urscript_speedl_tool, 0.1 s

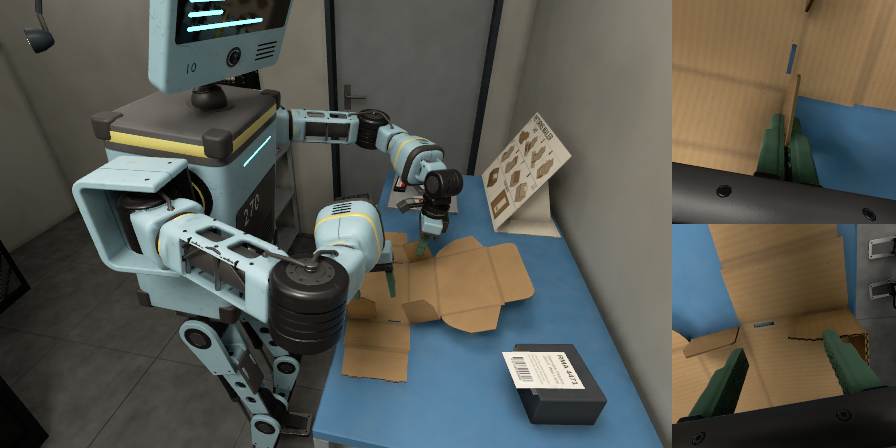R 64 579 631, 20 98 -4, -97 20 16, 70. L 208 619 838, -19 98 4, 17 -1 99, 2. Base. Camera 672, -2 53 85, 100 4 0

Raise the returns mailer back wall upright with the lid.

speedl(in_tool([0.000, 0.000, 0.000, 0.00, 0.00, 0.00]), a=5) # right
rq_move(93) # right
speedl(in_tool([0.072, 0.001, -0.009, -0.01, -1.13, -0.02]), a=5) # left
rq_move(255) # left
set_base([0.000, 0.000, 0.00])
